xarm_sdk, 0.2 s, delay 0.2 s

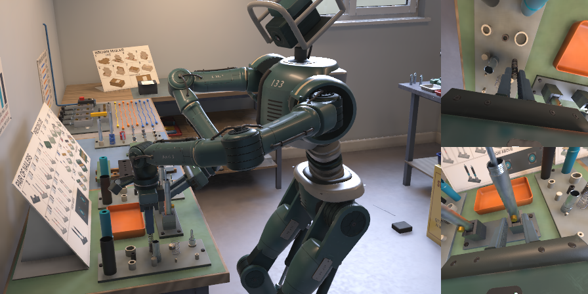R 438 -52 856, 86 1 -51, 1 -100 0, 28. L 524 182 864, 0 0 -100, 1 -100 0, 13. Base. Camera 581 1391 1498, -20 -92 -33, -98 22 -3
right.set_servo_cartesian([438.0, -52.0, 856.4, -179.9, -59.5, 0.7])
right.set_gripper_position(219)
left.set_servo_cartesian([524.0, 182.5, 864.3, -179.8, 0.1, 0.6])
left.set_gripper_position(103)
base.move(0.0, 0.0, 0.0)

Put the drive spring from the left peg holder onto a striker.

right.set_servo_cartesian([395.8, -70.4, 864.4, -179.7, -53.8, 0.4])
left.set_servo_cartesian([523.9, 181.2, 901.6, -179.8, 0.1, 0.6])
left.set_gripper_position(3)
